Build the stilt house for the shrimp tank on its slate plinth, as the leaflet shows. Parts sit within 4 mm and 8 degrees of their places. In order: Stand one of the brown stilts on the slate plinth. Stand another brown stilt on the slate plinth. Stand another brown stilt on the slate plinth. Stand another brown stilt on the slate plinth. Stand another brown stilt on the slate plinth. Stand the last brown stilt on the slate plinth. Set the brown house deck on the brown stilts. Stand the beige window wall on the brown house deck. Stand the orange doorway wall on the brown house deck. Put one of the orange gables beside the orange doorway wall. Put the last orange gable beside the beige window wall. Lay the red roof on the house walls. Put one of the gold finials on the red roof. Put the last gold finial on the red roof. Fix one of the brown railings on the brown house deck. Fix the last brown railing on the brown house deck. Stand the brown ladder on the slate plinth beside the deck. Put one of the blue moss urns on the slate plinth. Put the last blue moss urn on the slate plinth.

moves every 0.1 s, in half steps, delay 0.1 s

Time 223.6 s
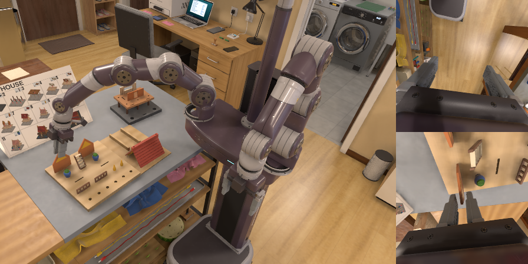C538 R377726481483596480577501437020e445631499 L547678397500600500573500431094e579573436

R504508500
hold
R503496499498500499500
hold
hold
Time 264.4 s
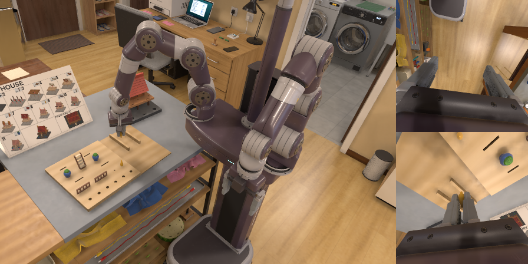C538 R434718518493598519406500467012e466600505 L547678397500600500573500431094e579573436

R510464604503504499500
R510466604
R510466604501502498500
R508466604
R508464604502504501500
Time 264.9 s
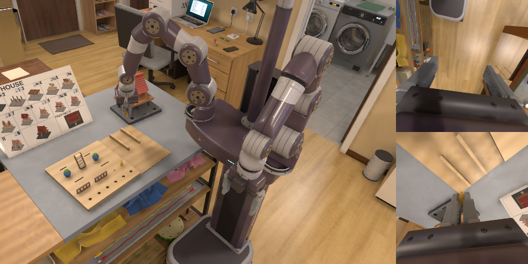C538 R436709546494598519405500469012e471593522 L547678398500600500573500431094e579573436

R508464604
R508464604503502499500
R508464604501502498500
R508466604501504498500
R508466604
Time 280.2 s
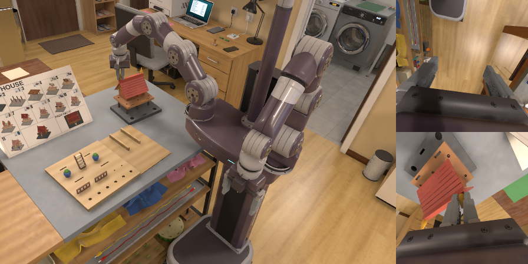C538 R418698602494598520403499476014e467606551 L547678398500600500573500431094e579573436

R501498498500500500540
R501498498500500500518
R501494498
R503484499
R503470499
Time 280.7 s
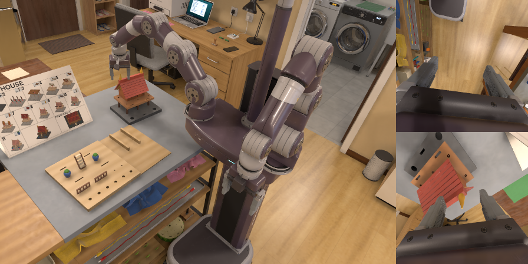C538 R418697602494598520403499476070e467605551 L547678398500600500573500431094e579573436

R503456499
R502448492
R498456466498496499500
R496474434498494499500
R494498411498490499500
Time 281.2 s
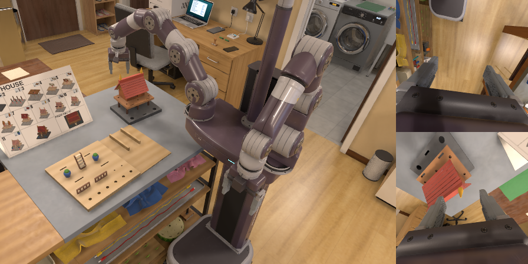C538 R418687595494598520403499474070e470598545 L547678398500600500573500431094e579573436

R493518397496488498500
R493530393495486496500
R493532393495486496500
R493534393495486497500
R495534394494486499500
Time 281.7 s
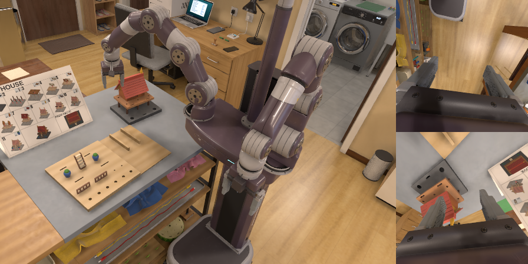C538 R415694567495599516407501462070e467594533 L547678398500600500573500431094e579573436

R495534394495486497500
R495534394495486497500
R494534395495486497500
R493534393495486497500
R493534393495488497500
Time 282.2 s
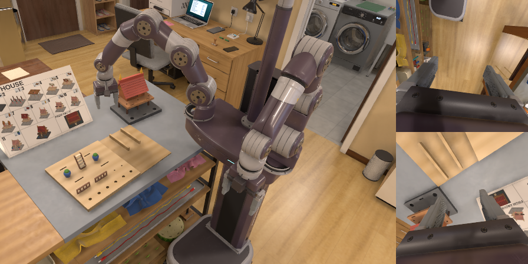C538 R413703541495599512412502452070e463595523 L547678398500600500573500431094e579573436

R495534394494488499500
R495534394494486499500
R495534394495486497500
R493534393495486497500
R493534393494486499500
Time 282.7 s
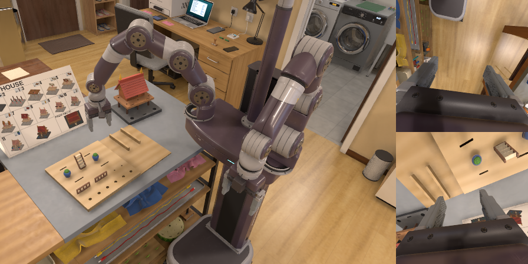C538 R411712512497600508419502441070e458600509 L547678398500600500573500431094e579573436

R492536395494486499500
R494534395494486499500
R495534394492488498500
R494534391488486497500
R493536393490486498500
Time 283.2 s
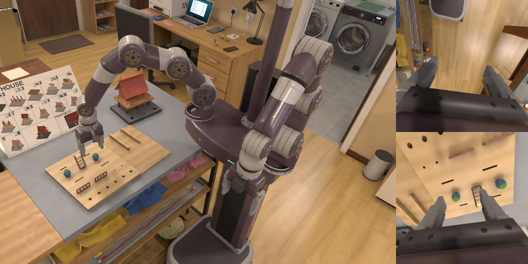C538 R409722483498600503427500432070e453609494 L547678397500600500573500431094e579573436

R493536397496486498500
R493540402498488499500
R495544409497488501500
R497538432497492501500
R499528460
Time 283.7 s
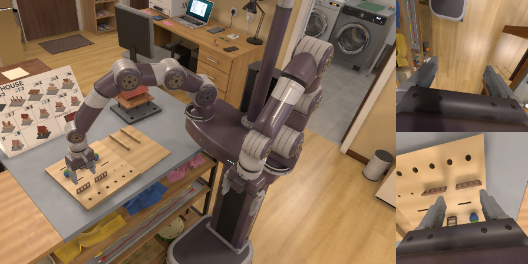C538 R407733457500600500436500423070e450623478 L547678397500600500573500431094e580573436

R500516482
hold
hold
hold
hold
R502498501
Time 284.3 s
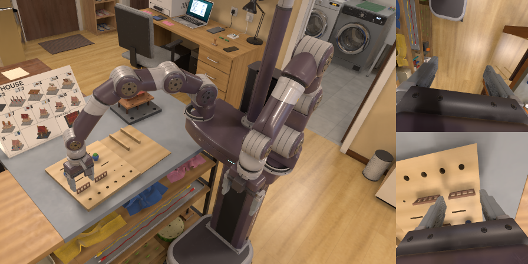C538 R407736454500600499436499423070e450628475 L547678397500600500573500431094e580573436

hold
R503496504
hold
hold
hold
R503516499
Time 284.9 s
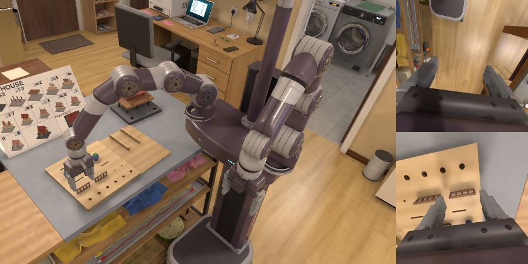C538 R407736454500600499436499423070e450628475 L547678397500600500573500431094e580573436

R503532499
R500534500498500499500
R500528500
R502514501
hold
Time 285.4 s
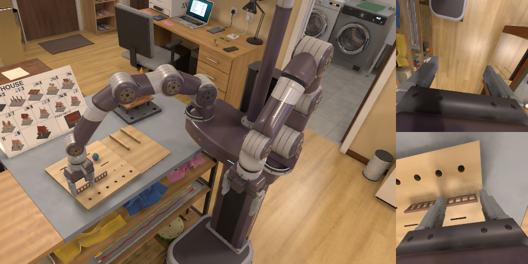C538 R406744454501600499436499423070e449634475 L547678397500600500573500431094e580573436

hold
hold
R502498501500500500460
R502498501500500500460
R502498501500500500460
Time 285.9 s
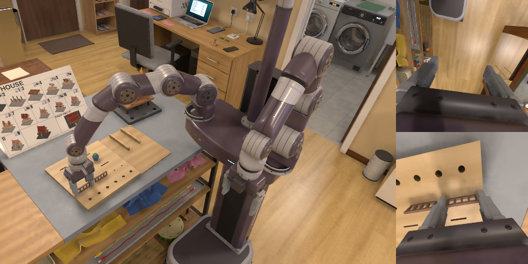C538 R407744454500600499436499423059e449634475 L547678397500600500573500431094e580573436

R502498501500500500490
R502498501500500500490
R502492501502500501490
R502484501
R502474501502498501500
R502470501
R502466501
